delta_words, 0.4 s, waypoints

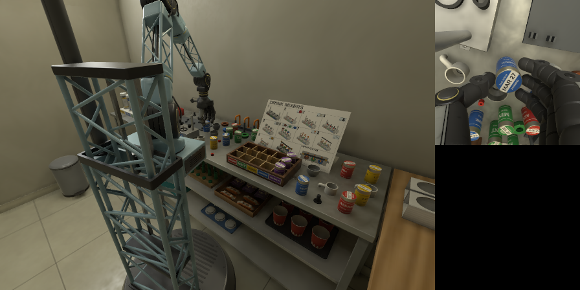R -93 469 1261, 3 100 6, 46 -6 89, 41, tips 0 -32 176, 30 25 177, 0 33 179, -30 26 177. Base. Camera 1367, -1 46 89, 100 3 0

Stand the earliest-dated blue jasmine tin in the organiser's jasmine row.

R right 24 up 78 near 39 ccw 2 close 15t500506499i500499500m500492498r500500500 B500500500
